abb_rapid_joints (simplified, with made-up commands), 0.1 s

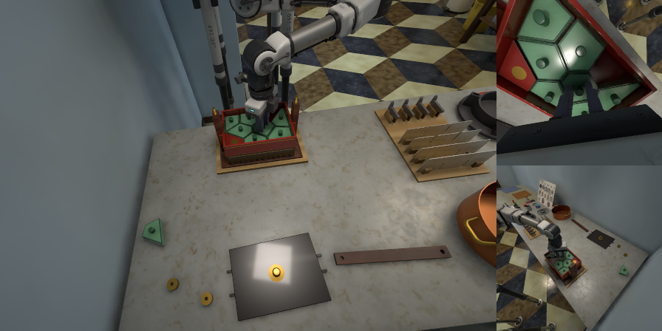R joints -66 93 95 136 91 85 56, 574 -10 104, 0 0 -100, -81 59 0, 24. Torso joints 666. Base. Camera 1078 -57 623, -56 -2 -83, 9 99 -9
MoveAbsJ [-66.3,92.8,94.6,136.1,91.4,84.5,56.4], v10, fine, tool0;
g_MoveTo 23.8;
Set_torso [665.8];
Set_base [0.0,0.0,0.0];

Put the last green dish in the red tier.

g_MoveTo 28.8;
Set_base [0.2,0.2,0.0];
